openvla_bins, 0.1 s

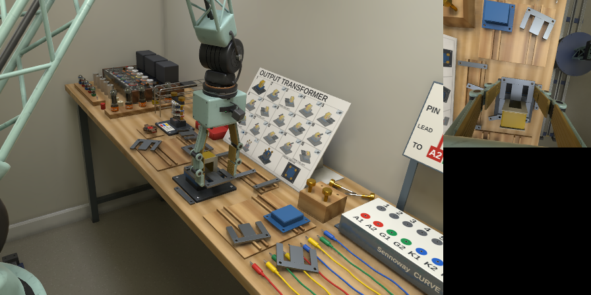R -15 72 1116, -4 89 45, -83 22 -52, 95. Camera 639, 5 -89 -45

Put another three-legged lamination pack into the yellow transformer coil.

126 127 130 128 128 128 130
